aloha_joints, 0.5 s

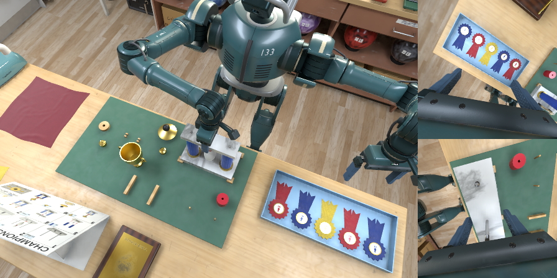R joints 104 18 -90 97 -76 92 -11, 416 -11 206, 0 1 -100, 100 2 0, 70. L joints 116 84 -84 104 -87 110 -140, 382 462 295, 20 7 -98, 34 -94 1, 110. Torso joints 406. Base. Camera 771 136 984, -41 -18 -90, -41 91 1
[2.023, 1.465, -1.468, 1.824, -1.518, 1.928, -2.443, 1.00, 1.821, 0.308, -1.574, 1.690, -1.326, 1.607, -0.201, 0.63, 0.406, 0.000, 0.000, 0.000]

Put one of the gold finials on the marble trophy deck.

[2.023, 1.465, -1.467, 1.824, -1.517, 1.928, -2.443, 1.00, 1.858, 0.306, -1.544, 1.667, -1.288, 1.652, -0.211, 0.63, 0.406, 0.000, 0.000, 0.000]
